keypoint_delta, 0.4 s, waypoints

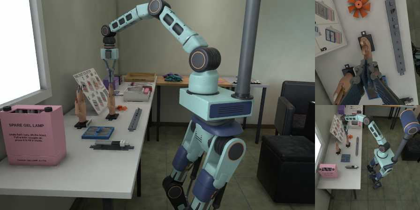R -283 224 1372, 0 100 0, 100 0 -3, 0. Base. Camera 1255, 0 27 96, 100 -1 0

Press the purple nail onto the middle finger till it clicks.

R500500500487500500513500499 B500500500
